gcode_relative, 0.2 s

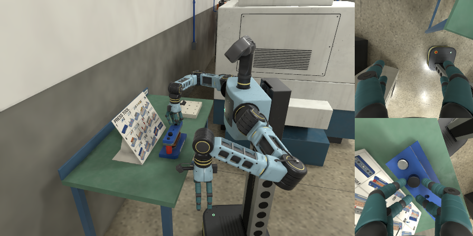R 405 -179 1003, 7 6 -100, -67 74 0, 29, tips 19 -22 131, 19 23 131, -19 11 127, -19 -11 127. L 299 481 1081, 0 0 -100, 0 -100 0, 112, tips 19 66 131, 19 -66 131, -19 -66 131, -19 66 131. Base. Camera 379 1137 1738, 0 -88 -47, -100 1 -3

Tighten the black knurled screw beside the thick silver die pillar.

T1 G91 G1 X-7.3 Y2.5 Z-0.1 A0.0 B0.1 C25.1 S28.2
T1 M100 (thumb) -1.0 -0.4 1.0
T1 M100 (middle) 0.0 5.5 1.3
T1 M100 (ring) 0.0 -4.8 1.3
